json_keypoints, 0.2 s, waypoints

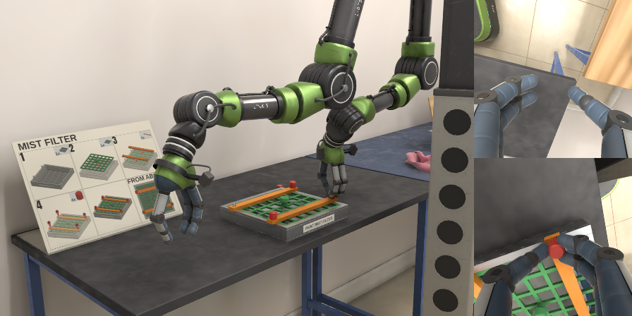R 226 63 67, -2 2 -100, -87 50 3, 8, tips 0 -12 144, 12 13 146, -12 13 145. L 258 720 162, 0 0 -100, 8 100 0, 38, tips 0 28 146, 12 -27 147, -12 -27 147. Base. Camera -412 1530 559, 53 -81 -24, -84 -54 -3
{"right": {"points": [228.6, 61.4, 187.3, 237.8, 56.5, 66.9, 213.8, 70.2, 67.7], "thumb": [0.0, -11.7, 144.3], "index": [11.5, 13.2, 145.8], "middle": [-11.5, 13.0, 145.0]}, "left": {"points": [257.6, 719.6, 282.4, 260.1, 748.5, 162.4, 255.2, 691.1, 162.3], "thumb": [0.0, 27.7, 145.7], "index": [11.5, -26.9, 146.7], "middle": [-11.5, -27.1, 146.7]}, "base": [0.0, 0.0, 0.000]}

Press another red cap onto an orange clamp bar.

{"right": {"points": [228.1, 61.5, 186.0, 233.9, 58.3, 65.8, 216.5, 68.2, 66.3], "thumb": [0.0, 11.5, 132.0], "index": [11.5, -6.2, 137.9], "middle": [-11.5, -3.2, 138.4]}, "left": {"points": [258.8, 719.5, 282.0, 261.1, 748.5, 162.0, 256.2, 690.8, 161.9], "thumb": [0.0, 27.6, 145.7], "index": [11.5, -26.8, 146.7], "middle": [-11.5, -26.9, 146.7]}, "base": [0.0, 0.0, 0.001]}
